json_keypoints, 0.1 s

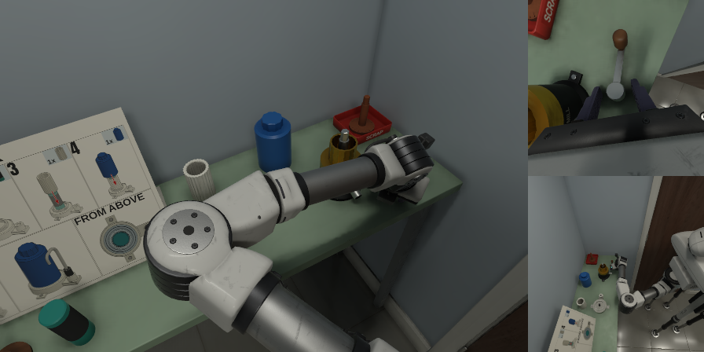R 595 -315 19, 26 -39 -88, -91 -39 -9, 52. Camera 349 152 601, 58 -35 -73, -58 -81 -7
{"arm": {"points": [564.0, -267.5, 125.2, 628.2, -300.5, 22.8, 562.4, -328.8, 16.0]}}

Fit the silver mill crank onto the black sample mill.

{"arm": {"points": [564.5, -267.2, 125.1, 610.1, -308.5, 20.8, 580.7, -320.9, 17.8]}}
